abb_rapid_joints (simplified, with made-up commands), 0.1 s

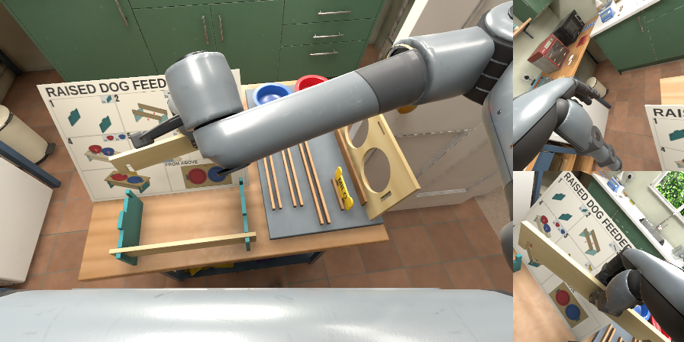R joints 85 37 -84 128 47 -76 88, 423 123 226, -2 0 -100, 88 47 -2, 2, tips 18 38 122, 24 58 124, 6 56 124, -13 37 59. L joints 33 133 -42 129 81 -53 79, 468 500 333, -1 0 -100, -71 -70 0, 96, tips 17 13 122, 29 -106 123, 6 -107 125, -18 -107 121. Torso joints 747. Base. Head 0 60. Camera 117 0 625, 50 0 -87, 0 -100 0
T_ROB_R: MoveAbsJ [84.7,36.7,-83.6,127.7,46.9,-76.0,87.8], v10, fine, tool0;
T_ROB_R: g_MoveTo 1.8;
T_ROB_R: Set_thumb [18.0,38.4,122.3];
T_ROB_R: Set_index [24.4,57.5,124.4];
T_ROB_R: Set_middle [5.6,56.0,124.3];
T_ROB_R: Set_ring [-13.0,37.4,59.4];
T_ROB_L: MoveAbsJ [32.5,133.5,-42.1,128.5,81.1,-52.9,79.4], v10, fine, tool0;
T_ROB_L: g_MoveTo 96.0;
T_ROB_L: Set_thumb [16.9,12.6,122.0];
T_ROB_L: Set_index [29.1,-106.0,123.5];
T_ROB_L: Set_middle [5.6,-106.9,124.6];
T_ROB_L: Set_ring [-18.0,-107.0,121.0];
Set_torso [747.0];
Set_base [0.0,0.0,0.0];
Set_head [-0.1,59.9];

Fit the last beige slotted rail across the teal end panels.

T_ROB_R: MoveAbsJ [84.6,26.6,-87.5,123.9,43.1,-83.8,101.5], v500, fine, tool0;
T_ROB_R: g_MoveTo 0.0;
T_ROB_R: Set_thumb [25.4,78.5,96.7];
T_ROB_R: Set_index [22.4,34.0,112.6];
T_ROB_R: Set_middle [5.6,33.3,110.5];
T_ROB_R: Set_ring [-13.2,37.1,59.1];
T_ROB_L: MoveAbsJ [32.6,133.5,-42.0,128.5,81.2,-52.9,79.3], v10, fine, tool0;
